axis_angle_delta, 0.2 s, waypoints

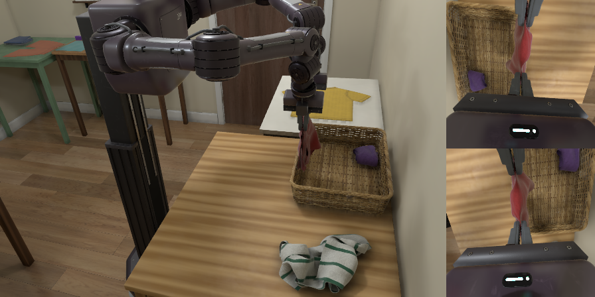R 523 6 252, 0 20 -98, 100 0 0, 4. L 523 117 252, 0 -20 -98, -100 0 0, 3. Base. Camera 621 -984 820, -29 79 -54, 95 30 -8

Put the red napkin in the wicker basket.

right position: 12.8 0.0 -1.7; rotation: 0.00 -1.00 0.01 10.9; gripper: 0.7
left position: 12.9 0.1 -1.8; rotation: 0.01 -1.00 0.03 10.3; gripper: 0.5
base: 0.0 0.0 0.0
